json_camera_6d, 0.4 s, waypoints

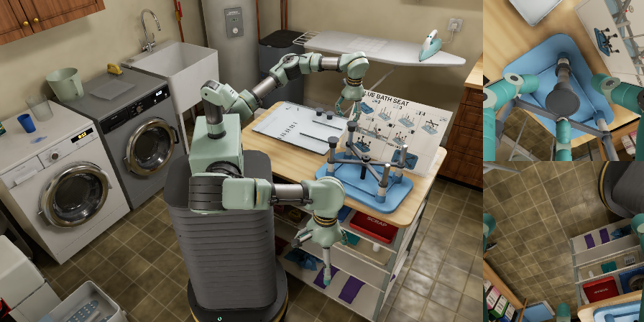R 226 262 983, 9 77 63, 1 -63 77, 142, tips 0 -82 147, 71 41 147, -71 41 147. L 481 -206 1544, 8 77 63, 71 -49 51, 63, tips 0 40 146, 32 -18 146, -35 -20 146. Base. Camera 1952, -9 -77 -63
{"right": {"position": [0.226, 0.262, 0.983], "rotation": [-0.996, 0.063, 0.062, 0.008, -0.634, 0.773], "gripper": 0.142, "thumb": [0.000, -0.082, 0.147], "index": [0.071, 0.041, 0.147], "middle": [-0.071, 0.041, 0.147]}, "left": {"position": [0.481, -0.206, 1.544], "rotation": [-0.702, -0.405, 0.586, 0.707, -0.493, 0.507], "gripper": 0.063, "thumb": [0.000, 0.040, 0.146], "index": [0.032, -0.018, 0.146], "middle": [-0.035, -0.020, 0.146]}, "base": [0.000, 0.000, 0.000]}

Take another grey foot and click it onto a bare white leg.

{"right": {"position": [0.226, 0.261, 0.984], "rotation": [-0.996, 0.063, 0.061, 0.008, -0.633, 0.774], "gripper": 0.142, "thumb": [0.000, -0.082, 0.147], "index": [0.071, 0.041, 0.147], "middle": [-0.071, 0.041, 0.147]}, "left": {"position": [0.450, -0.279, 1.687], "rotation": [-0.359, -0.581, 0.731, 0.927, -0.312, 0.207], "gripper": 0.059, "thumb": [0.000, 0.038, 0.146], "index": [0.033, -0.019, 0.146], "middle": [-0.032, -0.019, 0.146]}, "base": [0.000, 0.000, 0.000]}
